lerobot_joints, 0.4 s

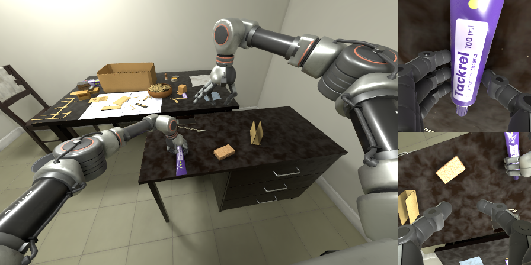R joints 110 30 -98 68 -75 98 141, 626 -197 1076, 0 0 -100, 23 97 0, 31, tips 0 -25 145, 23 103 129, 0 23 147, -23 102 129. L joints 77 4 -97 40 -88 63 125, 692 -4 738, 11 -18 -98, 2 98 -18, 35, tips 0 29 144, 23 -24 147, 0 -24 146, -23 -23 147. Torso joints 623. Base. Camera 133 -16 1361, 74 -14 -66, -18 -98 0
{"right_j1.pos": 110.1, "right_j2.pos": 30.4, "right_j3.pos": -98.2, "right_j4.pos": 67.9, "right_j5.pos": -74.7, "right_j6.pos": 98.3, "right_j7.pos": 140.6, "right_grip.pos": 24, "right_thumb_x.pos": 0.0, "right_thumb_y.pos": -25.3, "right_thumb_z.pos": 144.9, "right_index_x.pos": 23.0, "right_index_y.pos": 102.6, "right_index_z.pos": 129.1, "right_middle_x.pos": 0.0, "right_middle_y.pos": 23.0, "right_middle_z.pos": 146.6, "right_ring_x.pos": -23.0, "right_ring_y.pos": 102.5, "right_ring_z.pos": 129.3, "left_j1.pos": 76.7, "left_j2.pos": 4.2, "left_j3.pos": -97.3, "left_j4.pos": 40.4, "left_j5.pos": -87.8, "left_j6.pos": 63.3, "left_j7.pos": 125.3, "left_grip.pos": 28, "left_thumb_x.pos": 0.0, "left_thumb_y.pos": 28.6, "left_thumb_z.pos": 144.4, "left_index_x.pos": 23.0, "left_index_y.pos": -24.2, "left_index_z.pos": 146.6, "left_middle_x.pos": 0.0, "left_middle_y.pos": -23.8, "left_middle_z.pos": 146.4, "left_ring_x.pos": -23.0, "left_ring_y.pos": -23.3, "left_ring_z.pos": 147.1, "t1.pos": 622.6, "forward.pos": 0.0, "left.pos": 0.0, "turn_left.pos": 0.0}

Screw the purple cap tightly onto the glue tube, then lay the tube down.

{"right_j1.pos": 110.1, "right_j2.pos": 30.3, "right_j3.pos": -98.2, "right_j4.pos": 67.8, "right_j5.pos": -74.7, "right_j6.pos": 98.3, "right_j7.pos": 140.5, "right_grip.pos": 24, "right_thumb_x.pos": 0.0, "right_thumb_y.pos": -25.8, "right_thumb_z.pos": 144.7, "right_index_x.pos": 23.0, "right_index_y.pos": 102.4, "right_index_z.pos": 129.3, "right_middle_x.pos": 0.0, "right_middle_y.pos": 22.3, "right_middle_z.pos": 146.5, "right_ring_x.pos": -23.0, "right_ring_y.pos": 102.0, "right_ring_z.pos": 129.9, "left_j1.pos": 76.6, "left_j2.pos": 4.2, "left_j3.pos": -97.3, "left_j4.pos": 40.3, "left_j5.pos": -87.8, "left_j6.pos": 63.3, "left_j7.pos": 125.2, "left_grip.pos": 33, "left_thumb_x.pos": 0.0, "left_thumb_y.pos": 32.3, "left_thumb_z.pos": 144.5, "left_index_x.pos": 23.0, "left_index_y.pos": -26.7, "left_index_z.pos": 146.7, "left_middle_x.pos": 0.0, "left_middle_y.pos": -28.0, "left_middle_z.pos": 146.5, "left_ring_x.pos": -23.0, "left_ring_y.pos": -26.7, "left_ring_z.pos": 147.2, "t1.pos": 622.5, "forward.pos": 0.0, "left.pos": 0.1, "turn_left.pos": 0.0}
